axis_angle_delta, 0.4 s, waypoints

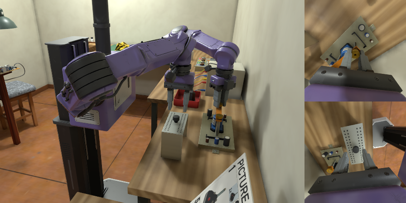R 388 -130 986, -1 -1 -100, -100 -1 1, 42. L 536 73 930, 0 0 -100, 79 62 0, 24. Base. Camera 492 -858 1329, -24 88 -41, 96 27 1

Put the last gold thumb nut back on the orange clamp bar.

right position: 0.0 0.0 0.0; rotation: 0.37 -0.10 -0.92 0.1
left position: 0.0 0.0 -0.3; rotation: 0.00 0.00 -1.00 24.5; gripper: 0.0
base: 0.0 0.0 0.0
